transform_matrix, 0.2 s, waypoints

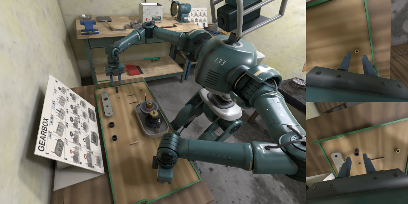R 520 -317 92, -1 0 -100, -100 0 1, 36. L 465 309 74, 0 0 -100, 45 89 0, 34. Base. Camera 622 505 676, -31 -67 -68, -93 36 7
right matrix: 0.002 -1.000 -0.006 0.520 -1.000 -0.002 0.000 -0.317 0.000 0.006 -1.000 0.092; gripper: 0.036
left matrix: -0.893 0.451 -0.003 0.465 0.451 0.893 0.000 0.309 0.002 -0.002 -1.000 0.074; gripper: 0.034
base: 0.000 0.000 0.000

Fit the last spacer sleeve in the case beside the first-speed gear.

right matrix: 0.003 -1.000 0.004 0.520 -1.000 -0.003 0.000 -0.316 0.000 -0.004 -1.000 0.058
left matrix: -0.890 0.455 -0.001 0.466 0.455 0.890 -0.003 0.309 -0.001 -0.003 -1.000 0.074
